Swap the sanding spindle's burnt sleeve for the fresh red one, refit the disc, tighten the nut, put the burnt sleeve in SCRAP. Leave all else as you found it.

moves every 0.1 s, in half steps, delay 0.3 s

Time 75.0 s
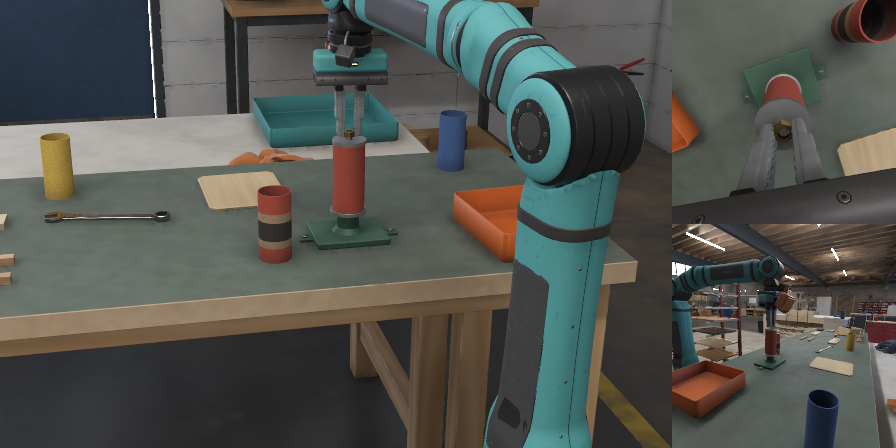C522 R509618633500600500401499517016

R502498497498624499500
R502498497498624499500
R502498497498624499500
R501498498498624499500
R501498498498624499500
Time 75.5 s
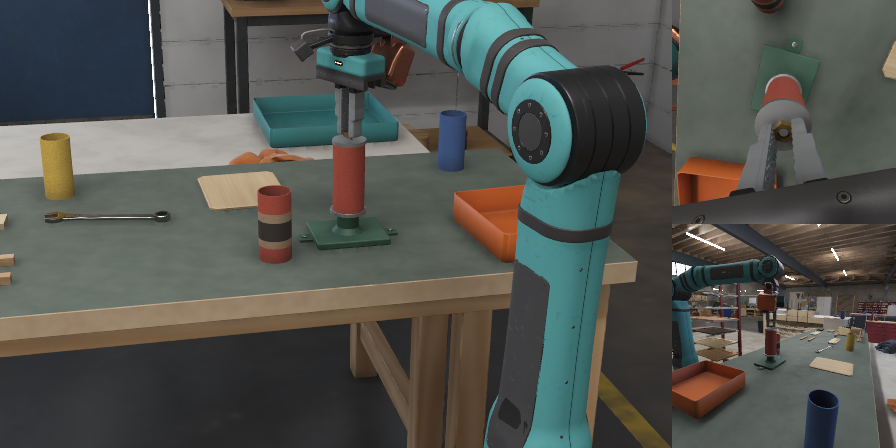C522 R510618633500600500459500591016

R501498498498624499500
R501498498498624499500
R501498498498618499500
R501498498497582501500
hold
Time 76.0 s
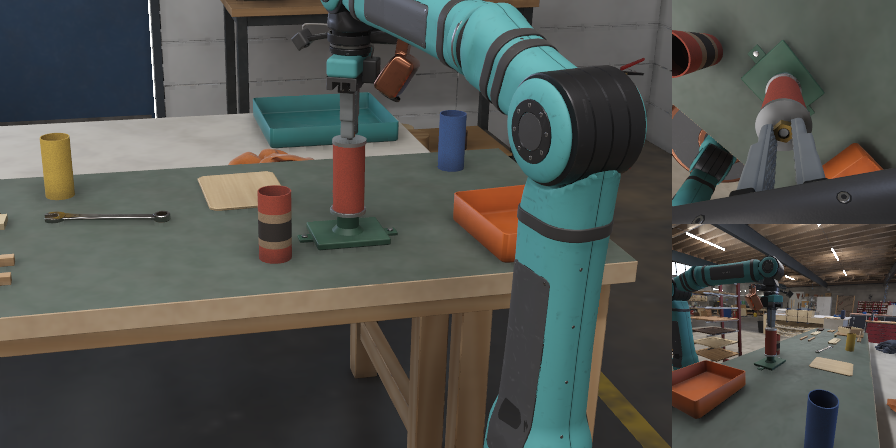C522 R510618633500600500543500590016

hold
hold
R501498498500500500500
hold
hold
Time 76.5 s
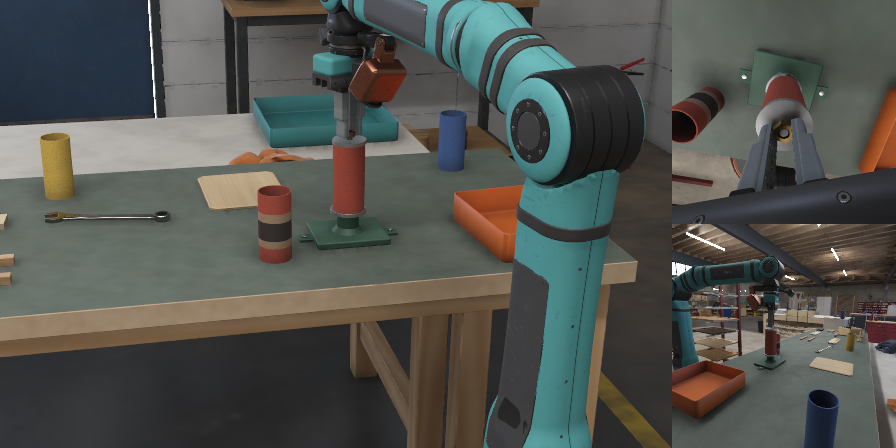C522 R509618633501600499579500561016

R501498498502500501510
R501498498502500501509
hold
R501498498
R501498498500492500500
R501498498500458500500
R501498498500416500500
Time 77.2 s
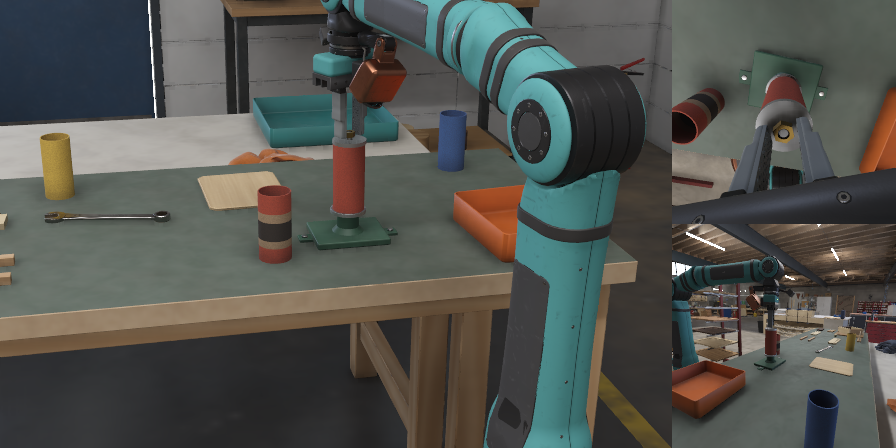C522 R509618633500600500579500561025

R501498498500388500500
R501498498500378500500
R501498498500378500500
R501496498500376500500
R502496497500376500500
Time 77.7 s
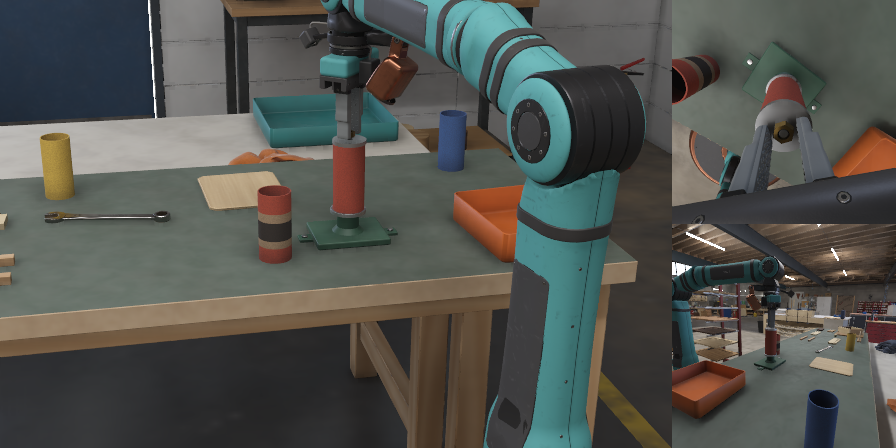C522 R509618633500600500530500595025

R502498497502376501500
R502498497502378501500
R501498498500378500500
R501498498500376500500
R501498498500376500500
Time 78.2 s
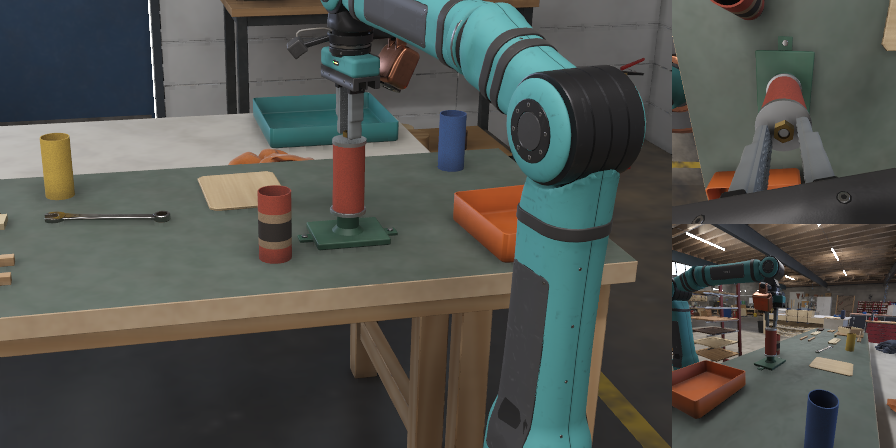C522 R510618633500600500431500573025

R501498498500376500500
R501496498500378500500
R501498498500376500500
R502498497499376502500
R502498497499376502500
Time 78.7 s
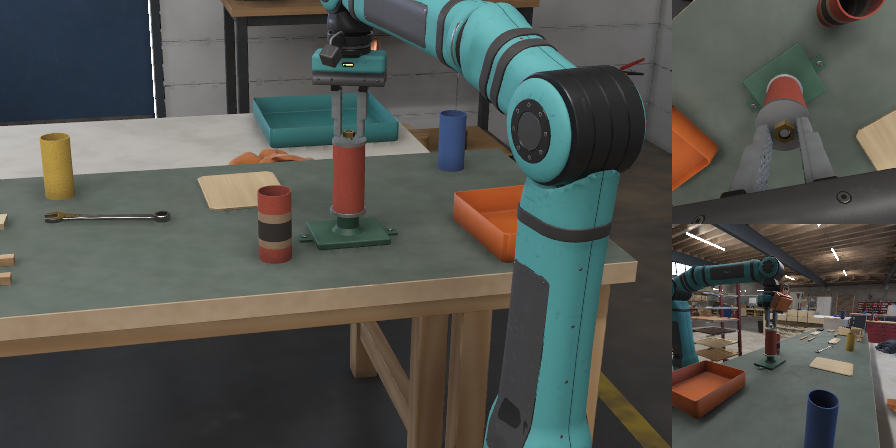C522 R509618633501600500401501485025

R501498498499378502500
R501498498502378501500
R501498498502378501500
R501496498500376500500
R501496498500376500500
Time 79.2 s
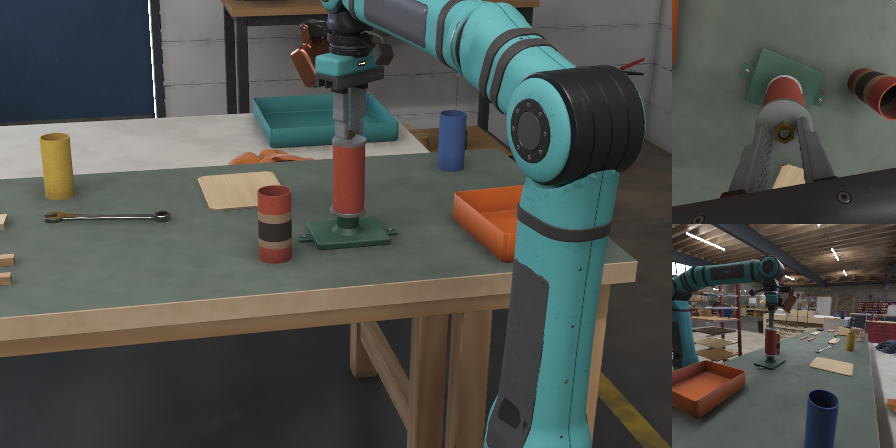C522 R509618633500600500448500415025

R501498498500376500500
R502498497500376500500
R501498498500378500500
R501498498500382500500
R501498498500402500500
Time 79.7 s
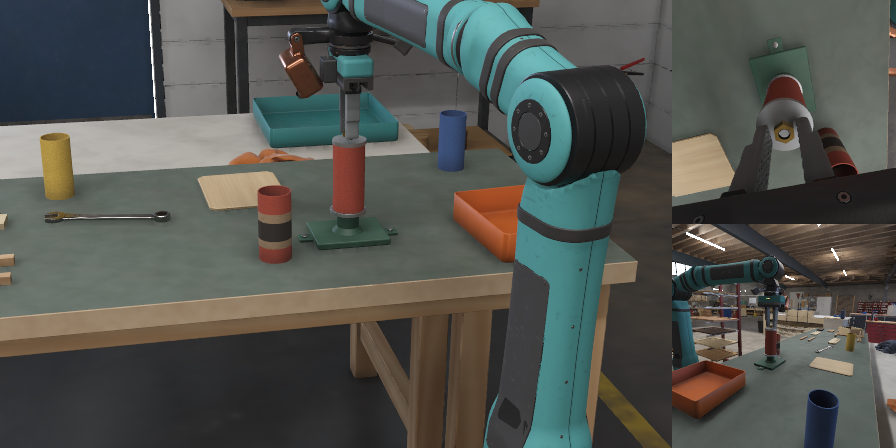C522 R510618633500600500550500413025

R501498498500428500500
R501498498500456500500
R501498498500474500500
R501498498500486500500
hold
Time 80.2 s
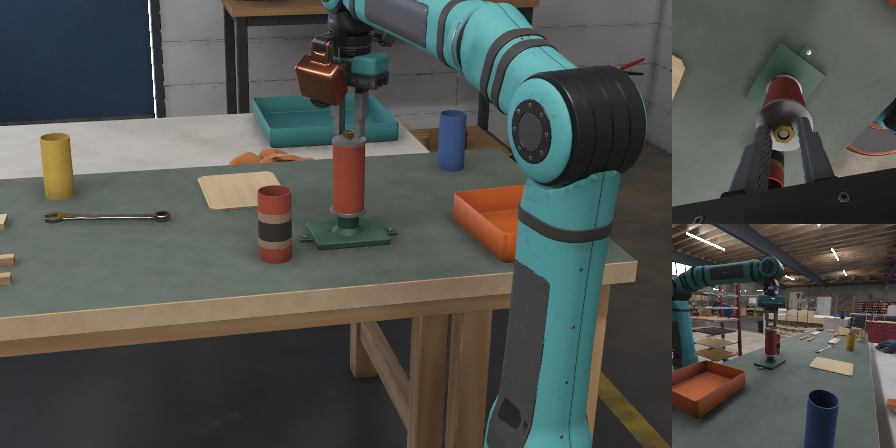C522 R509618633500600500590500457025

hold
R502498497500502500475
hold
hold
hold
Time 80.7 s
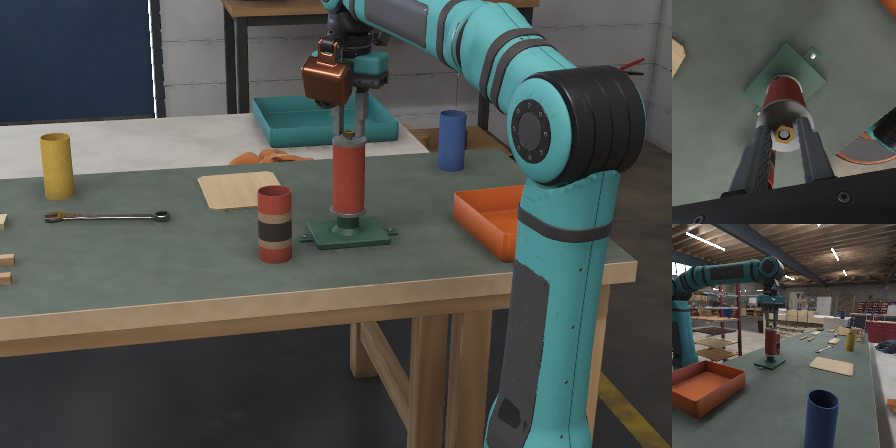C522 R509618633500600500593500462016

R502498497500506500500
R502498497500544500500
R502498497500588500500
R502498497500618500500
R501498498500628500500
R501498498500628500500
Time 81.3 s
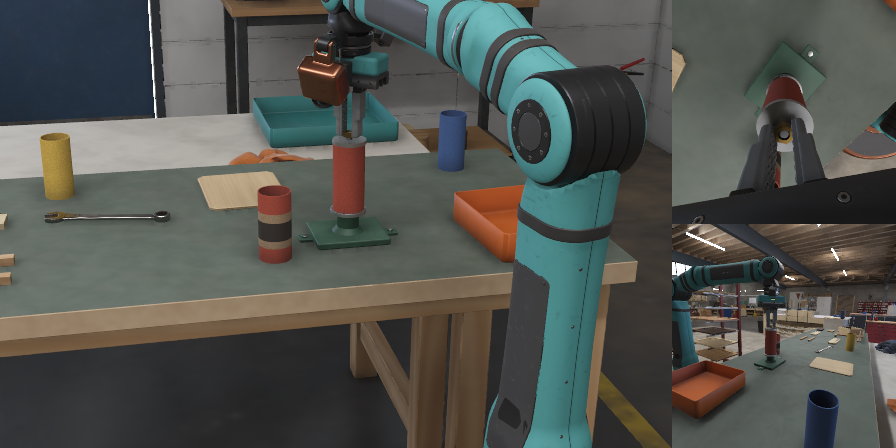C522 R509618633500600500581500442016

R501498498500628500500
R501498498500628500500
R501498498500630500500
R501498498500630500500
R501498498500628500500
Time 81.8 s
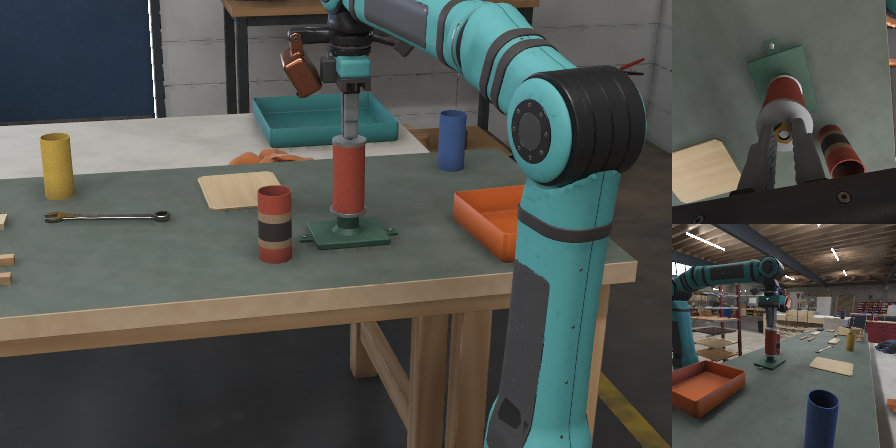C522 R510618633500600500485500401016

R501498498500628500500
R501498498500628500500
R501498498500628500500
R501498498500628500500
R503498499500628500500
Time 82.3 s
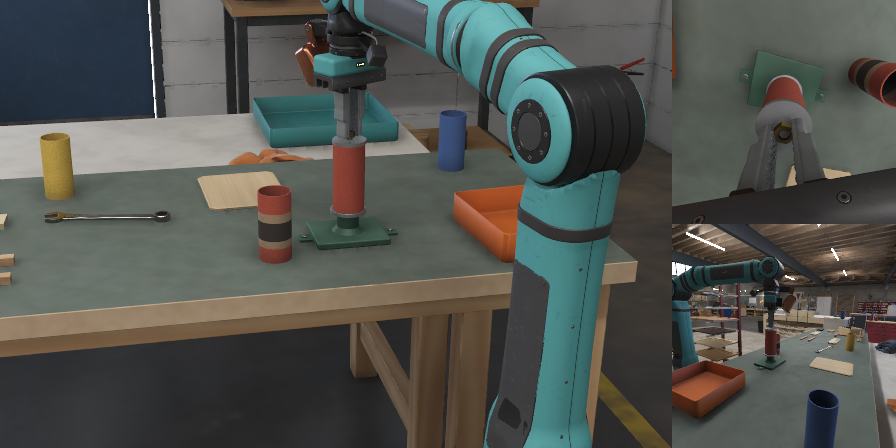C522 R509619633500600500408500460016

R503498499500630500500
R503498499500630500500
R503498499500628500500
R503498499500628500500
R503498499500628500500
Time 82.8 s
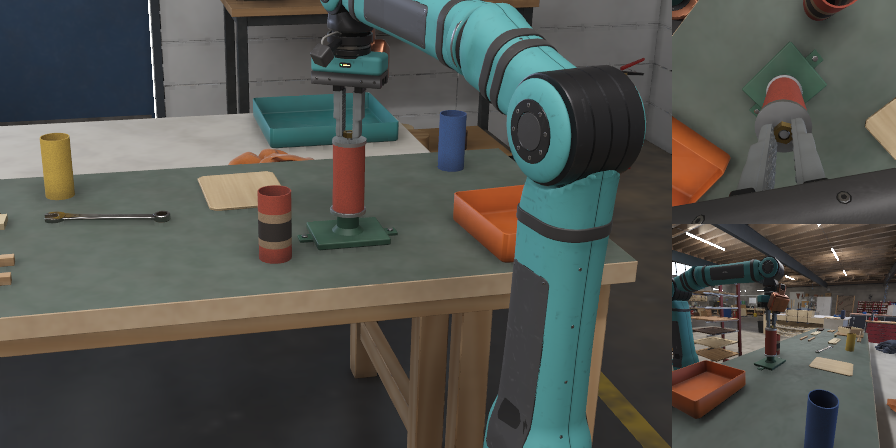C522 R509619633500600500412500548016

R503498499500630500500
R503498499500630500500
R503498499500628500500
R504498498500628500500
R504498498500628500500
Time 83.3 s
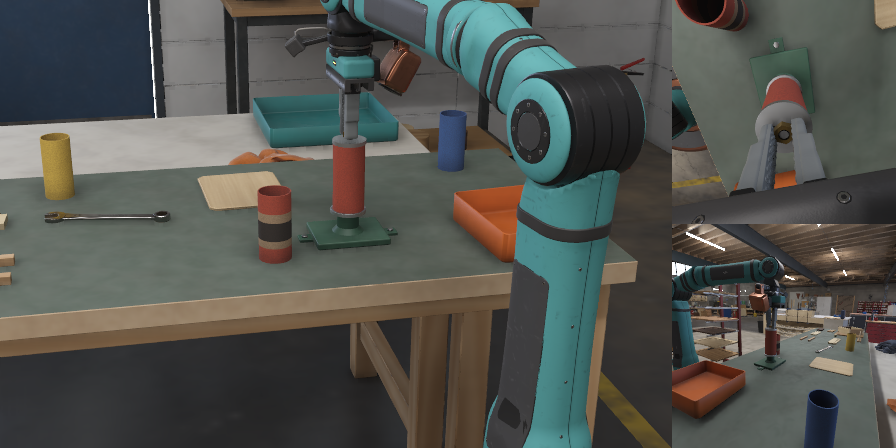C522 R509619633500600500494500600016

R504498498500622500500
R504498498500584500500
R504498498500542500500
hold
hold
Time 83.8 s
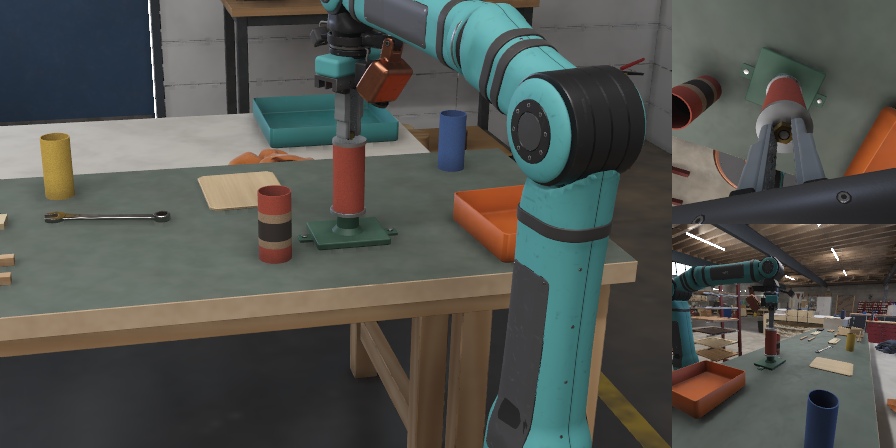C522 R509619633500600500578500563016

hold
R504498498500498500510
R504498498500498500509
hold
hold
R499496497500476500500
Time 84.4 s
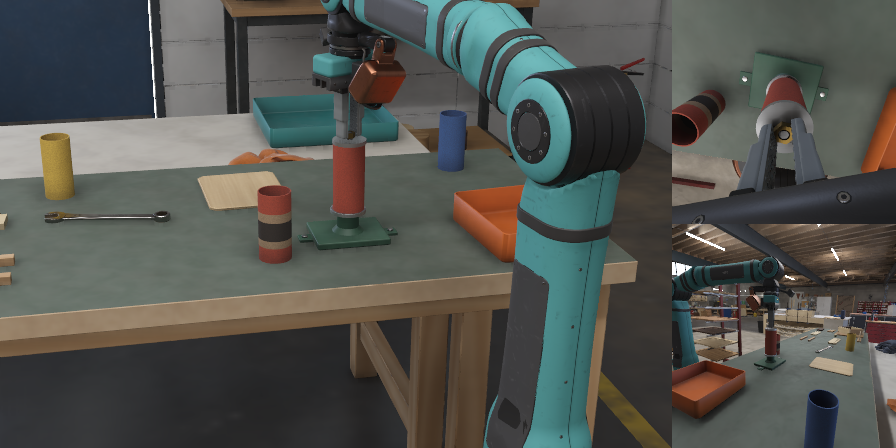C522 R510619633500600500579500561025

R499496497500436500500
R501498498500400500500
R501498498500382500500
R501498498500376500500
R501498498500376500500
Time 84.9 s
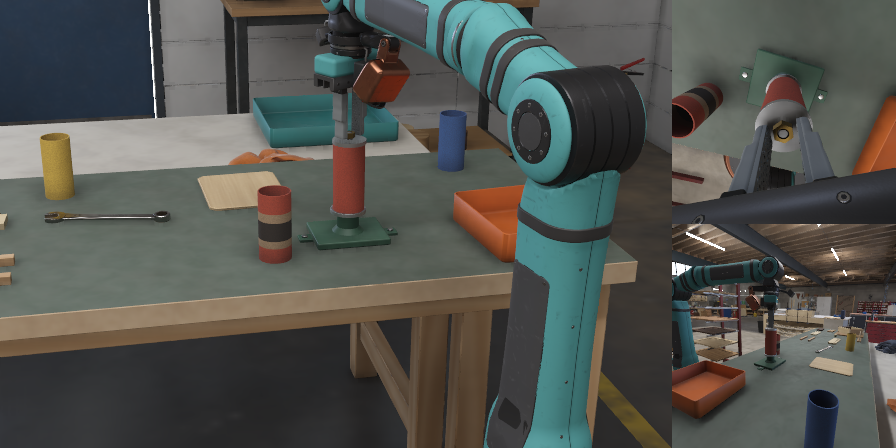C522 R509619633500600500556500583025

R501498498502376501500
R502498497502376501500
R502498497502376501500
R502498497501378498500
R501498498501378498500
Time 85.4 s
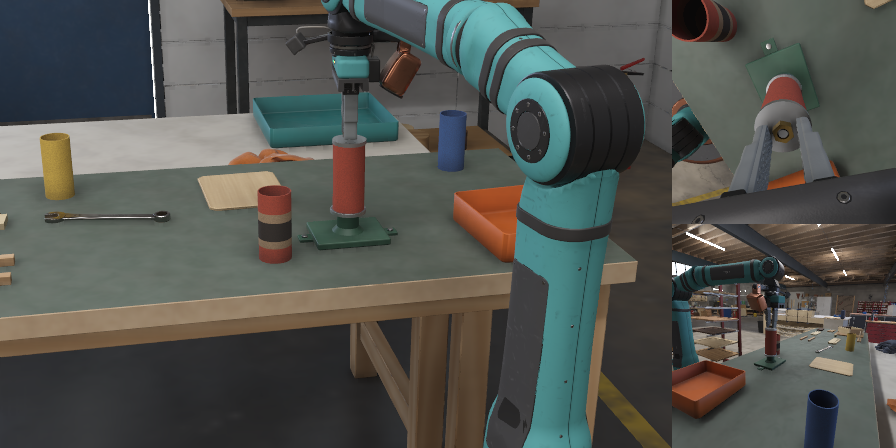C522 R509619633500600500463500593025

R501498498500376500500
R501498498500376500500
R501498498500376500500
R501496498502378501500
R501496498499378502500
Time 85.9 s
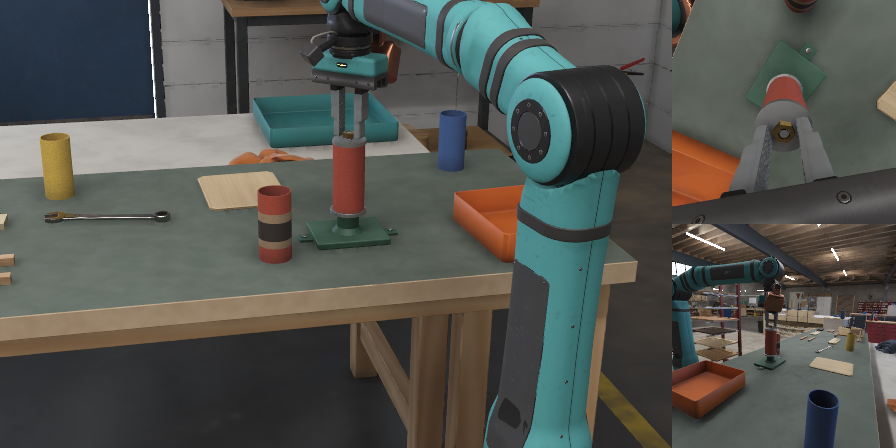C522 R510619633500600500405501532025

R502496497499378502500
R501498498500376500500
R501498498502376501500
R501498498500376500500
R501498498500376500500
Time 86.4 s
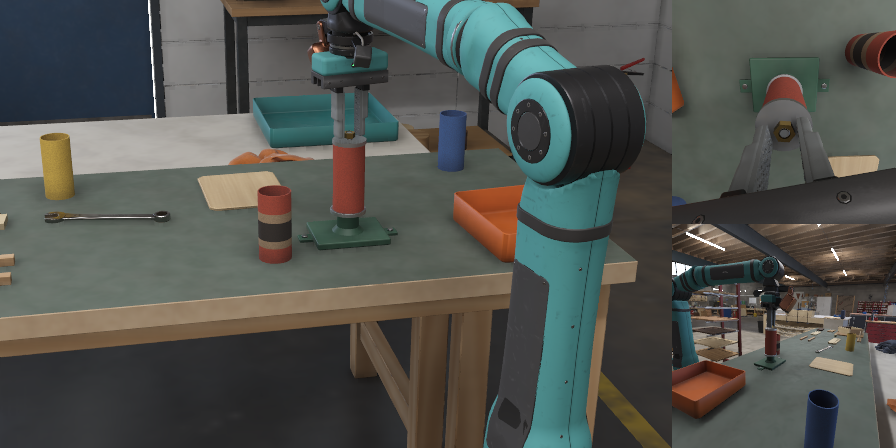C522 R509619633500600500420500441025

R501498498500376500500
R502498497500378500500
R502498497500378500500
R501498498500378500500
R501498498500376500500
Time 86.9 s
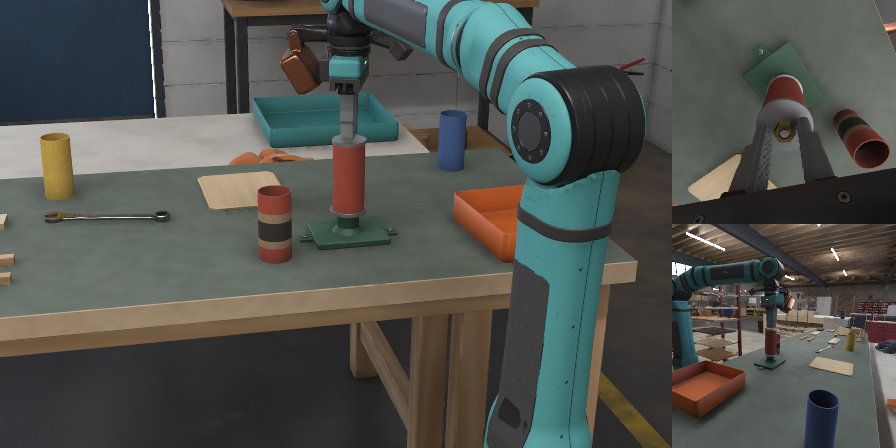C522 R509619633500600500513500401025

R501498498500390500500
R501498498498414499500
R501498498498442499500
R501498498500464500500
R501498498500482500500
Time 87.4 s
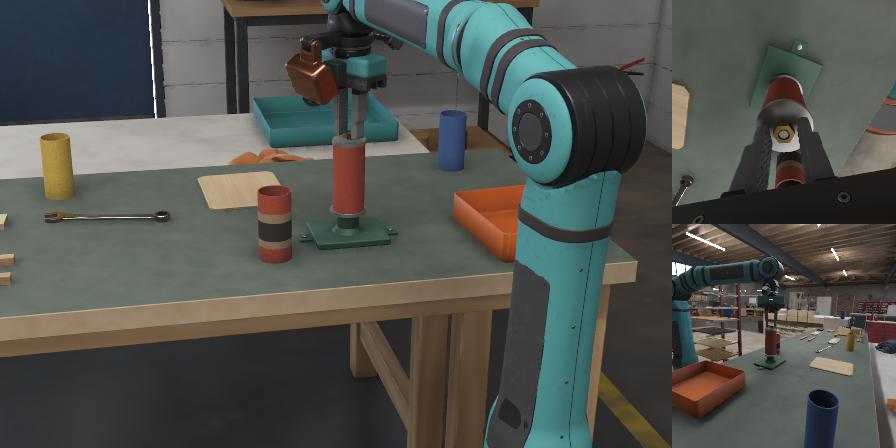C522 R510619633500600500585500447025

R502496497500492500500
hold
hold
R501498498500500500475
hold
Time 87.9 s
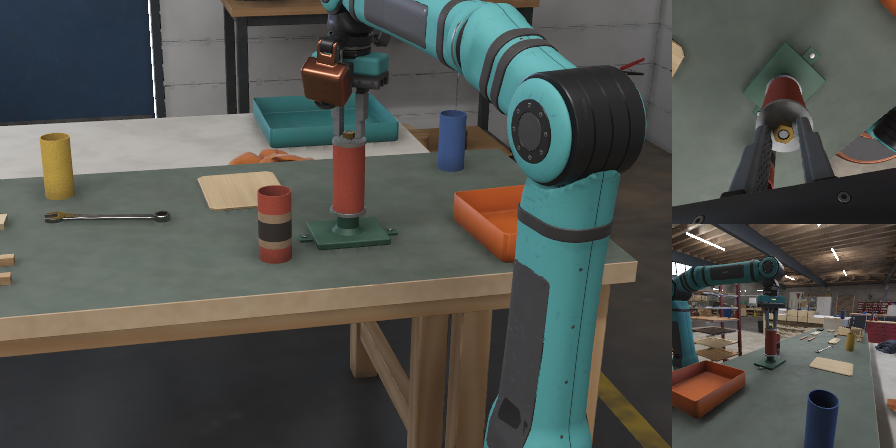C522 R510619633500600500593500462025

hold
hold
R501498498500526500500
R501498498500568500500
R501498498500606500500
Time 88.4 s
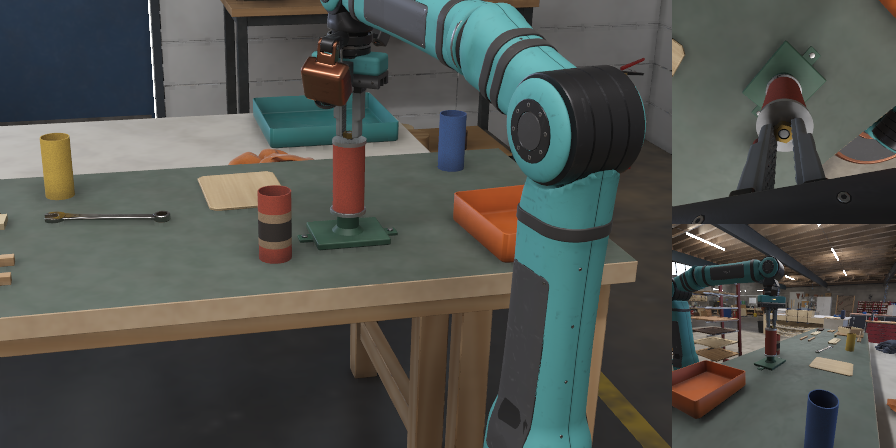C522 R509619633500600500593500462016

R501498498500622500500
R501498498500626500500
R501498498500628500500
R501498498500630500500
R501498498500628500500
